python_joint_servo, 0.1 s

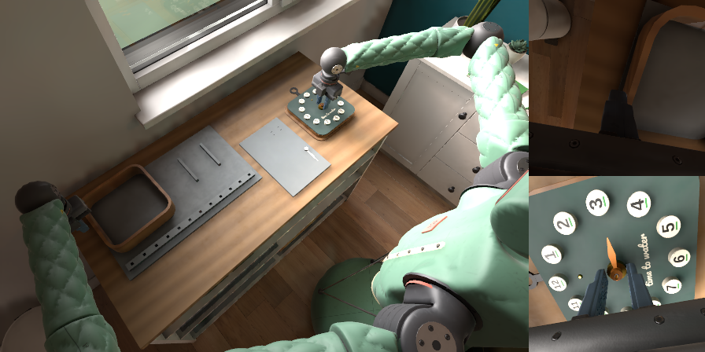R joints 93 61 -97 115 -91 85 149, 697 -321 53, 0 0 -100, -100 9 0, 26. L joints 99 57 -104 71 -83 85 11, 894 603 92, 0 0 -100, -3 -100 0, 0. Torso joints 528. Base. Camera 303 452 968, 32 -36 -88, -73 -69 1
right.servo_j([1.627, 1.069, -1.699, 2.005, -1.588, 1.483, 2.594])
right.gripper.move(0.026)
left.servo_j([1.734, 0.998, -1.817, 1.239, -1.454, 1.490, 0.192])
left.gripper.move(0.000)
torso.move(0.528)
base.move(0.000, 0.000, 0.000)

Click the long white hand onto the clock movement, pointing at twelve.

right.servo_j([1.642, 1.062, -1.685, 2.019, -1.571, 1.505, 2.474])
right.gripper.move(0.030)
